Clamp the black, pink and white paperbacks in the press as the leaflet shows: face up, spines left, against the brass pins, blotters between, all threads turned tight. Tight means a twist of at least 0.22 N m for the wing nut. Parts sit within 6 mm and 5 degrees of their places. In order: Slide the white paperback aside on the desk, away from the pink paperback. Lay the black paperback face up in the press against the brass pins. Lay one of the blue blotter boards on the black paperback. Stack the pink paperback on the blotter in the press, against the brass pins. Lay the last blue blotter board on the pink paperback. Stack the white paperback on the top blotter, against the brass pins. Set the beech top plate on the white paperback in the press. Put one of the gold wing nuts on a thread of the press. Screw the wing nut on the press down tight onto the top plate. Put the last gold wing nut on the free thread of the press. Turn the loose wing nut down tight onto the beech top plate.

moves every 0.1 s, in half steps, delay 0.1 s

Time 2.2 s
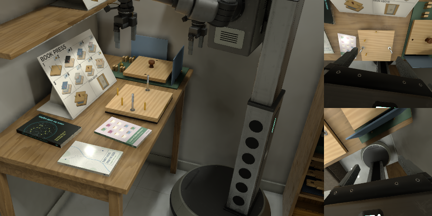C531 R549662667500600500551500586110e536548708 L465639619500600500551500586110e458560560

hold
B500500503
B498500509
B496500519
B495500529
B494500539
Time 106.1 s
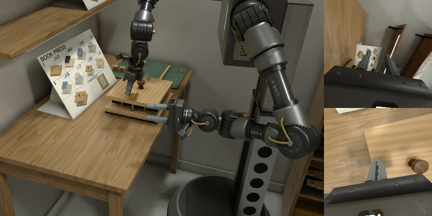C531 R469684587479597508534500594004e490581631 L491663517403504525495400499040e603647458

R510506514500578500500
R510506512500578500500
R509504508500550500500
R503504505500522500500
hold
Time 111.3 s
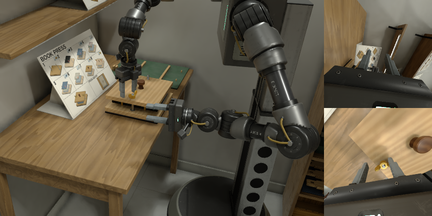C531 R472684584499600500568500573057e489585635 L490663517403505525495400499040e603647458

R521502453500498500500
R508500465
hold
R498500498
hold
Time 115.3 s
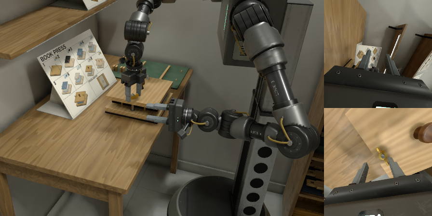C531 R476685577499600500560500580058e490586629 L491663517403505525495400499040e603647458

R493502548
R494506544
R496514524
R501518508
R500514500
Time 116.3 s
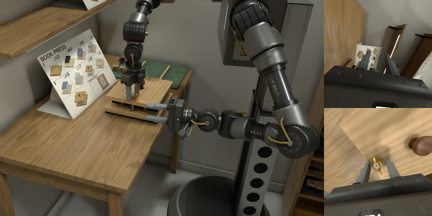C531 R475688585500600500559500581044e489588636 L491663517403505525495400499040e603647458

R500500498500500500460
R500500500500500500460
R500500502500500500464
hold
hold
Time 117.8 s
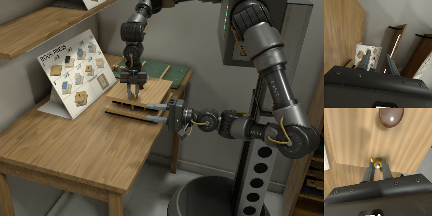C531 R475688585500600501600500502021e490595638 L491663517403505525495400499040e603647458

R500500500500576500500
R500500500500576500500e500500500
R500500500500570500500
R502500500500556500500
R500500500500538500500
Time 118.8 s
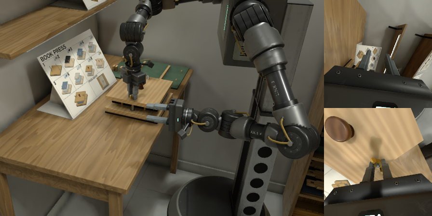C531 R475688585500600500571500429021e490596639 L491663517403505525495400499040e603647458

R502498500500536500500
R502500500500546500500
R502498500500544500500
R500498500500530500500
hold
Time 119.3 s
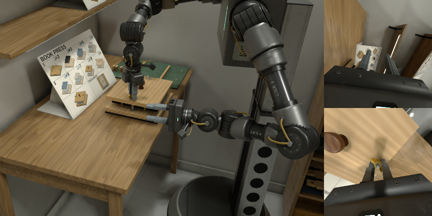C531 R475688585500600500545500411021e490596639 L490663517403505525495400499040e603647458

hold
hold
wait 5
R500498498500524502500e498482498
R500498498500548502500
R500498498500554500500
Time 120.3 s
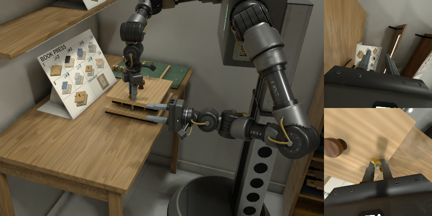C531 R475688585500600500531500405021e490595638 L491663517403505525495400499040e603647458

R500498498500546500500
R500498498500526500500
R500498498500512500500
hold
hold
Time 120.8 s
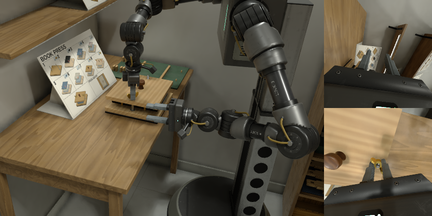C531 R475688585500600500510500400021e490596638 L491663517403505525495400499040e603647458

R500498498500524500500e498480498
R500498498500546500500
R500498498500552500500
R500498498500546500500
R500498498498528500500
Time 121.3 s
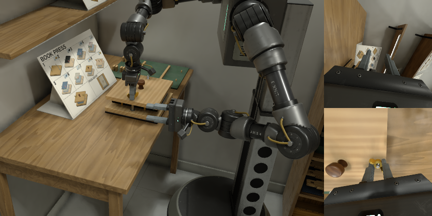C531 R475688585500600501480501402022e490595638 L490663517403505525495400499040e603647458

hold
R500498498500506502500
hold
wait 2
R500498498500510500500
R500498498500514500500
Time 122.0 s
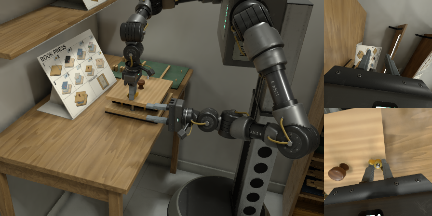C531 R475688585500600501475501403022e490596638 L490663517403505525495400499040e603647458

R500498498500514500500
hold
hold
R500498498500510502523
hold
hold
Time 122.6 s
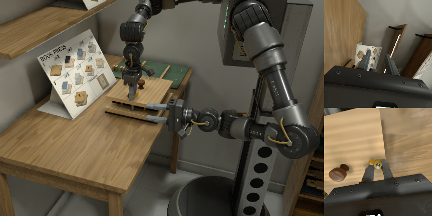C531 R475688585500600500473500404024e490596638 L490663517403505525495400499040e603647458

hold
hold
hold
R500498502
R500486502e496478499
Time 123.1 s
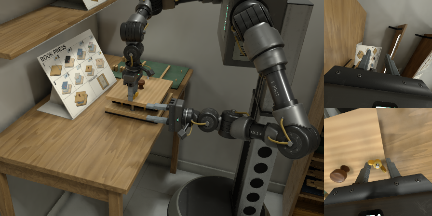C531 R475688585499600500469500405046e490596639 L491663517403505525495400499040e603647458

R500470502500500500471e494460501
R497452514500498500500e492440511
R497442530500496498500e493430527
R491454561502494498500e493440548
R486472589503492496500
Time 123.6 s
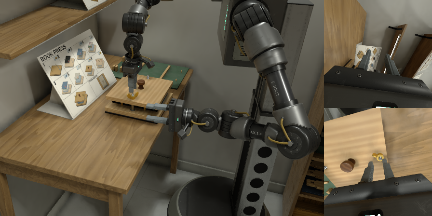C531 R474678591500600501472501404017e489583644 L491663517403504525495400499040e603647458

R481488606503490496500
R479494612503488496500
R481498614503488496500
R483498615503488496500
R483498615503488496500
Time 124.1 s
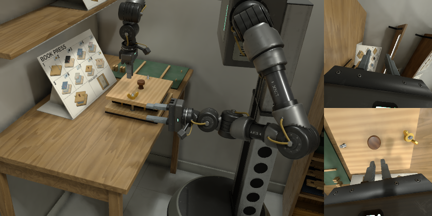C531 R470676615502600503480503402017e489579661 L491663517403505525495400499040e603647458

R481498612504490499500e518480570
R485504613506490499500
R490510612506492499500
R498518613508494499500
R501522614510496500500
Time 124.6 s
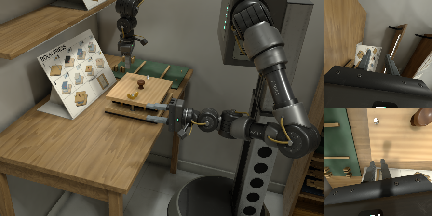C531 R466678646503600508489508401017e495577682 L491663517403505525495400499040e603646459

R505528615512496500500
R506528613512498502500
R506528613512498502500
R506528613512498502500
R506528613510496500500e531524550
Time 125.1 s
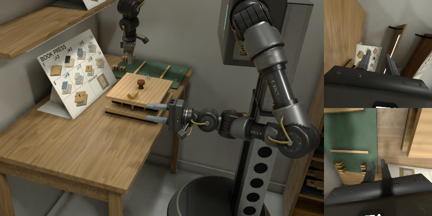C531 R468684672502599516491516402017e500579693 L491663517403505525495400499040e603646458

R506526613508496499500e537526554
R506524613e541528556
R505522615e543524555
R506522613e540522548
R506520611498498500500e539524544
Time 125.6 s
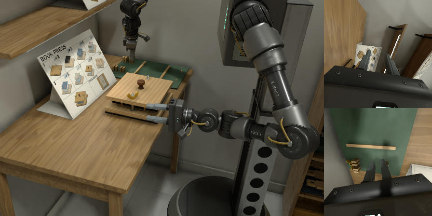C531 R469691703502598521493521402017e511586709 L491663517403505525495400499040e603647458

R506520609e536524537
R508522611498500498500
R505520607498500500500
R504518600498500500500
R504512576498498500500
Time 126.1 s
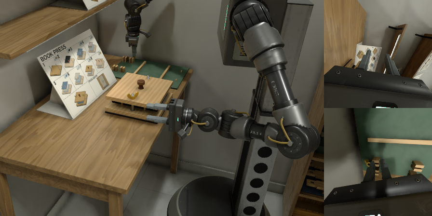C531 R471696729504598519494519402017e518592714 L491663517403505525495400499040e603647458

R504508547
R502504523
hold
hold
hold
hold
